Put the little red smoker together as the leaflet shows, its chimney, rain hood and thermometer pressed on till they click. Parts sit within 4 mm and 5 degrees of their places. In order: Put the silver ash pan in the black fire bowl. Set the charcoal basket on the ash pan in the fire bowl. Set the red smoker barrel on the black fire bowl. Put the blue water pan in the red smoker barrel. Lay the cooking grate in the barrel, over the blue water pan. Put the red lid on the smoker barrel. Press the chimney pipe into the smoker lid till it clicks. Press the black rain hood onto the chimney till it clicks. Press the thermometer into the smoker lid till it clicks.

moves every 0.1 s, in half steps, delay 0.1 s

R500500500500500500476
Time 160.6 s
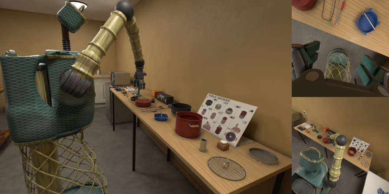C514 R487564592500600500548500412112e465430501

R504496494
R513490487
R527490474
R543496458500502500500
R557504443
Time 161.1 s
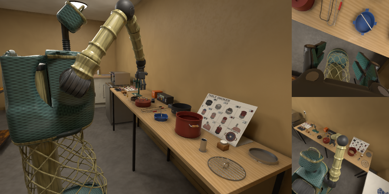C514 R492562586500600500548500412088e468428497

R567510431
R574514425500502500500e543504445
R576516424e545506445
R576518424e542508448
R574518426499502498500e538510449
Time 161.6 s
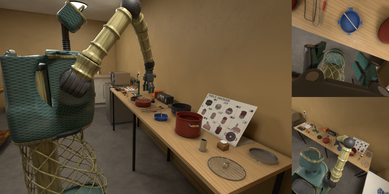C514 R512566567500600501547501412088e479430482

R574516426e536512450
R574518426498502501500
R576518424498502501500
R576520426
R574518426499502498500
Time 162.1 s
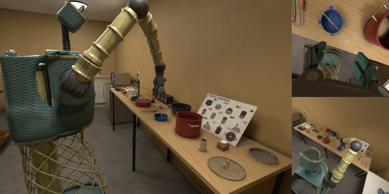C514 R533571547499600500545501411088e489434468

R572518427e535520448
R572520427499502498500
R576522424500502500500
R576520426500502500500
R574518426499502498500e530528452
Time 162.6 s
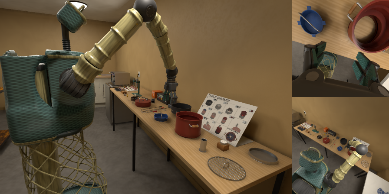C514 R553577527499600501544501410088e499440454

R572520427499502498500e528530452
R574520426499502498500e528530452
R576520426499502498500e529532454
R574520426500502500500e528534457
R572522427e526536459
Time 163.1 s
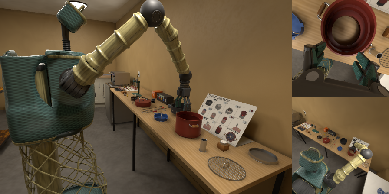C514 R573583507499600501542501409088e507449441

R573520429499502498500e526536459
R574522426e527538461
R574522426499502498500e526542464
R574522426499504498500e526544464
R574522426
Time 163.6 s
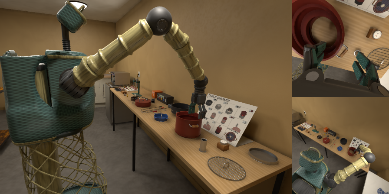C514 R594589487500600501540501408088e515460430

R573522429
R573524429500502500500
R565524436
R554522446e519542481
R538516462e515532487
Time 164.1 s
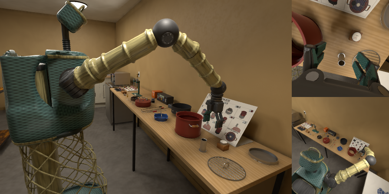C514 R612595469499600501539501408088e521473423

R526512477e511524494
R515510489e506514498
R504508494499502498500e504508499
R499504498
hold
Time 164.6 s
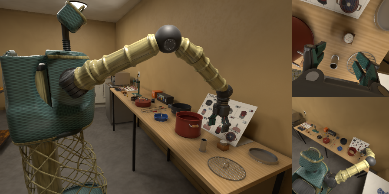C514 R616598465500600501538501408088e523477422

hold
hold
hold
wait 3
R499496503
hold
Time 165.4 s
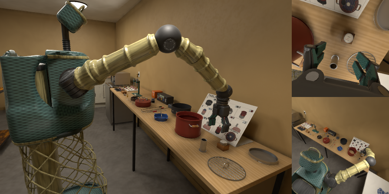C514 R616598465500600501538501408088e523477422

hold
hold
B501500500
B507500497
B519500492
B531500486
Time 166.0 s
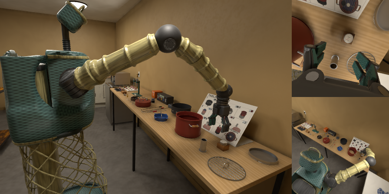C514 R617597465500600501538501407088e525477423

B542499481
B550499477
R499500498 B555499476
B557499475
B557499474
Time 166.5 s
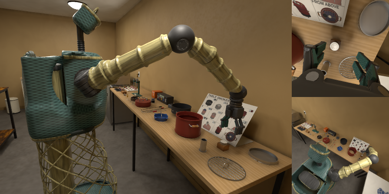C514 R637598457500600501531501405088e543477421

B554499476
B547499479
B538499484
R494494502 B526500490
B513500495
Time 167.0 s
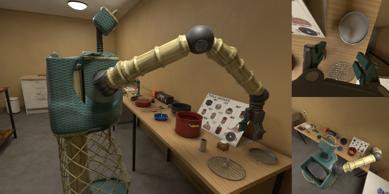C514 R657598447500600501523501403088e558477419

R495494504
hold
hold
hold
hold
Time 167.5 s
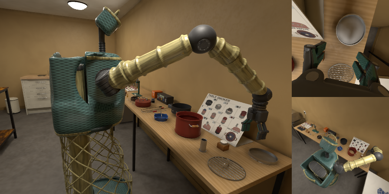C514 R658598447500600501523501403088e559477419

hold
hold
hold
hold
R506492500
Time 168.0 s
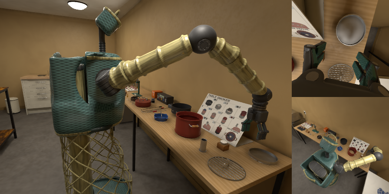C514 R658598447500600501523501403088e559477419

R515490499
R530510496
R547538495
R561564492
R564574491
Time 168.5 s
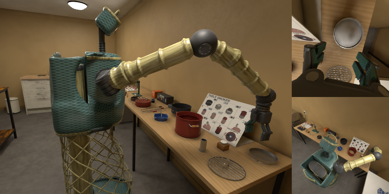C514 R666602446500600501523501403088e565487424

R554570492
R539556497
R523540501
R513528500
R506516500
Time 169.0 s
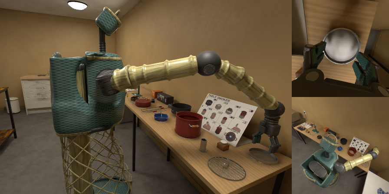C514 R677617444500600501523501403088e572504430

R502506499
R498502501
hold
R499498503
hold
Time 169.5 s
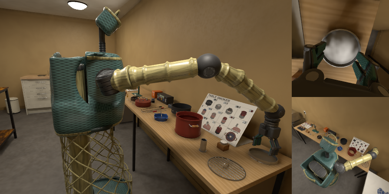C514 R678619444500600501523501403088e573504430

hold
hold
R500506500
R500516500
R501526502
R501530502
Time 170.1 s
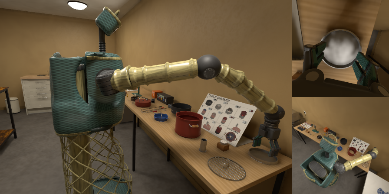C514 R678622444500600501523501403088e573506430

R498532501
R498530501e503524497
R499522503
R500516500
R498510501
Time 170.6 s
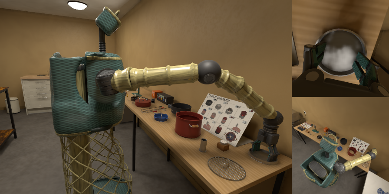C514 R678629444500600501523501403088e574511431

hold
hold
hold
hold
R501498502498500501519
hold
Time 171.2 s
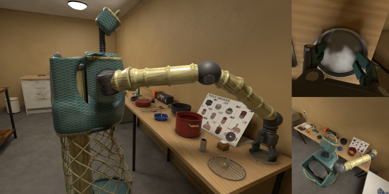C514 R678631444500600501523501403088e574512431

hold
hold
R498496501
R498482501
R498464501
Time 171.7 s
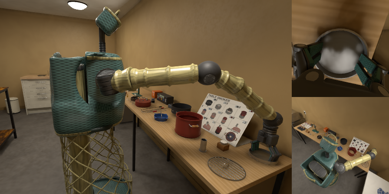C514 R678630444500600500523500403105e574512431

R496440501
R491420503
R485398507
R479384511e469418477
R466382518500500500500e461410473
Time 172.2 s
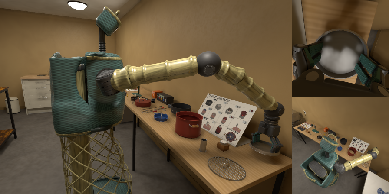C514 R676611445500600500523500403105e569495428

R454388526e455404479
R441400539
R433412552
R424430563
R417446572
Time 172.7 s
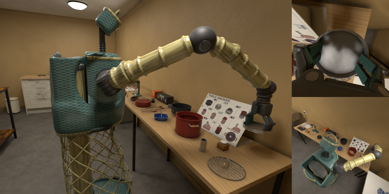C514 R662585454501600500523500403105e557470425

R416462583
R418474589e467442522
R420484594
R423492596
R426500599
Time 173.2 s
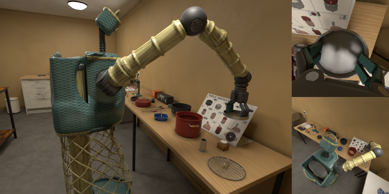C514 R640577476501600500523500403105e548454432

R429504602e487468549
R431508603e492476551
R433510603
R438512605
R441514606
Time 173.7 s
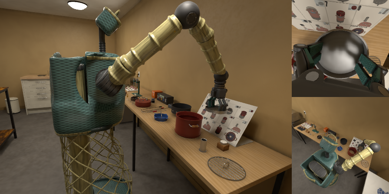C514 R622579503501600500523500403105e546446449

R443516608e501492571
R447518606e501498573
R450522608e501502578
R452522609e500504582
R455520612e501508584
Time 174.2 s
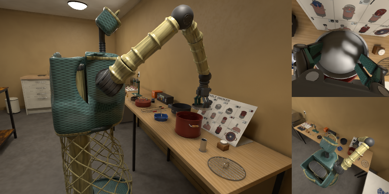C514 R607585532500600500523500403105e545445471

R460522613e500512587
R462524612e500518587
R464524611e499520585
R468526612e500526587
R473526615e498532587
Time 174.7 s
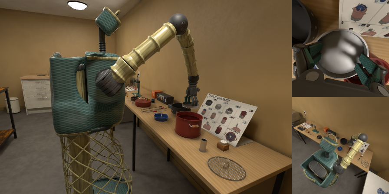C514 R597591562500600500523500403105e545450496

R478526615e497538585
R482526616e496542583
R486528616e498548583
R494528614e499552578
R499524597e500552568
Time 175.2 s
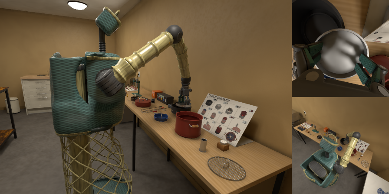C514 R591598590500600500523500403105e544460515

R503522579e499546553
R506516555e502538537
R508512537
R507510521
R504506511
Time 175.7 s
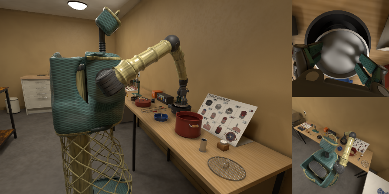C514 R592604610500600500523500403105e544472529

R503502503
R500500500
hold
hold
hold
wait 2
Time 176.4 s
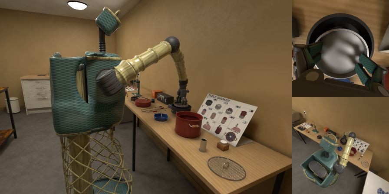C514 R593605611500600500523500403105e544473529

R501500497
hold
hold
hold
R503502503
R506508506501500502500
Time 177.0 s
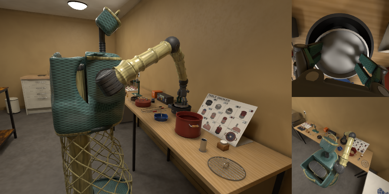C514 R593605611500600500523500403105e545473529

R506514504
R503516501
R500522500
R498528501
R500536500
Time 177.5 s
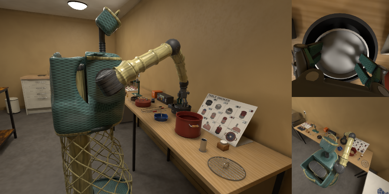C514 R594611612499600500523501403105e546478531

R500538500
R498536501
R498532501
R500526500
R499522498
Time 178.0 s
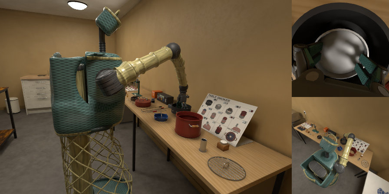C514 R594620612499600500523501403105e548484533

R499516498
R500510500
R500504500
hold
hold
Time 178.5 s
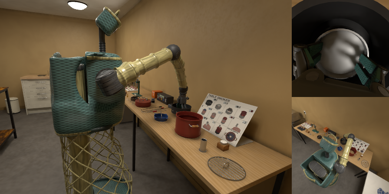C514 R594623612499600500523501403105e548486534

R498500501500500500490
R498500501500500500490
R500500500500500500490
R500500500500500500493
hold
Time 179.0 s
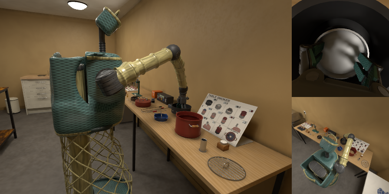C514 R594623611499600500523500403089e548485534

hold
R500496500
R500486500
R500468500e501482485
R500450500
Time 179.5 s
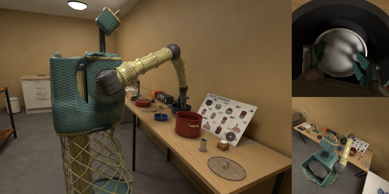C514 R594619612499600500523500403089e548483533

R499434498
R498422501
R492416501
R478418497500504500500
R468428494500506500500
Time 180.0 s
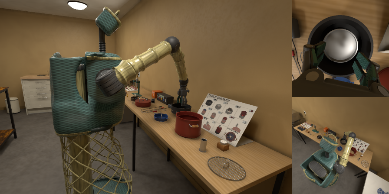C514 R593602611500600501522501403089e544473529

R465444495500508500500e475450487
R470466498498506501500e480468492
R480488498498504501500
R489502499
R496506499
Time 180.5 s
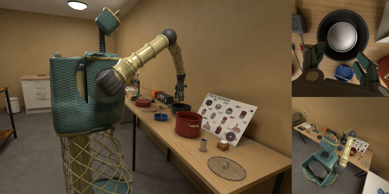C514 R585592610500600500517500401089e538462527

hold
hold
hold
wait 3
B500500503
B500500509
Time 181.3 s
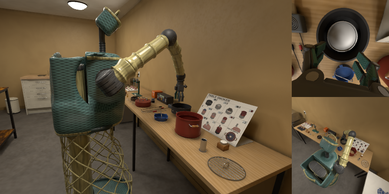C514 R585592611500600500517500402089e538462527

B500500517
B500500523
R497502503 B500500530
B500500536
B500500542
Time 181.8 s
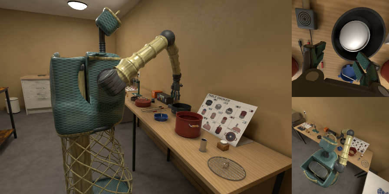C514 R576592624500600500525500403089e536462535

B500500548
R499498503 B500500554
B500500558
B500500563
R498500501 B500500568
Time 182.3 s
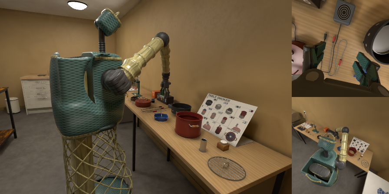C514 R547592656500600500546500411089e527462563

B500500572
B500500576
B500500579
B500500581
B500500583
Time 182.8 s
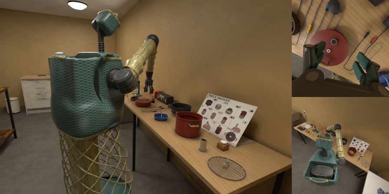C514 R500592688500600500569500427089e507462592

B500500585
B500500586
B500500586
R497500499 B500500586
B500500586
